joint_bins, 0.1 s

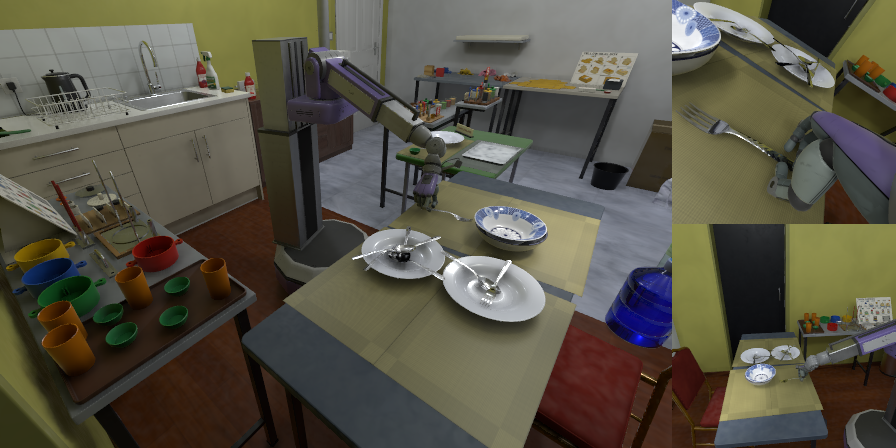R joints 18 67 140 -39 -59 105, 628 -282 -6, 19 1 -98, -19 -98 -5, 4, tips 18 31 104, 18 65 105, 7 36 86, -9 31 78, -19 32 70. Torso joints 693. Base. Camera 815 -1380 609, -40 75 -53, 89 46 -3

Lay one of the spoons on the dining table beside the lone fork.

128 129 127 129 127 127 11 128 128 128 128 128 128 128 128 128 128 128 128 128 128 128 128 128 128 128
